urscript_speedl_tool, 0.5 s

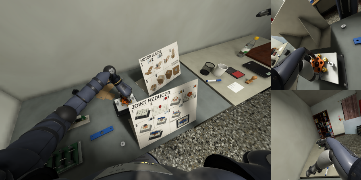R 441 69 372, -1 40 92, 94 -31 14, 96, tips 15 -12 123, 21 106 124, 4 106 125, -13 107 122, -28 104 102. L -71 575 368, 0 100 1, -84 0 55, 34, tips 15 -13 124, 14 -80 125, 6 -44 63, -10 -42 56, -22 -42 51. Base. Camera 654, 0 79 62, 100 0 0

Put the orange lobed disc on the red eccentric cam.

speedl(in_tool([0.000, 0.000, 0.000, 0.00, 0.00, 0.00]), a=5) # right
rq_move(0) # right
set_thumb([0.000, 0.000, 0.000]) # right
set_index([0.000, 0.000, 0.000]) # right
set_middle([0.000, 0.000, 0.000]) # right
set_ring([0.000, 0.000, 0.000]) # right
set_little([0.000, 0.000, 0.000]) # right
speedl(in_tool([0.000, 0.000, 0.014, 0.00, 0.00, 0.00]), a=5) # left
rq_move(205) # left
set_thumb([-0.002, 0.007, 0.000]) # left
set_index([-0.001, -0.005, 0.000]) # left
set_middle([0.000, 0.000, 0.000]) # left
set_ring([0.000, 0.000, 0.000]) # left
set_little([0.000, 0.000, 0.000]) # left
set_base([0.000, 0.000, 0.000])
